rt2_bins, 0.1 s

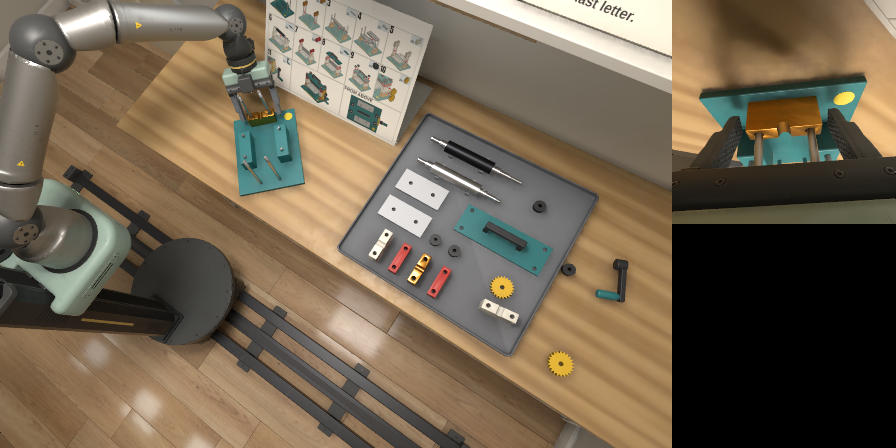R 578 -212 45, -37 -33 -87, 66 -75 1, 86. Base. Camera 265 -812 958, 17 27 -95, 55 -82 -14

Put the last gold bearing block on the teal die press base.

0 136 134 141 131 121 121 56 128 128 128
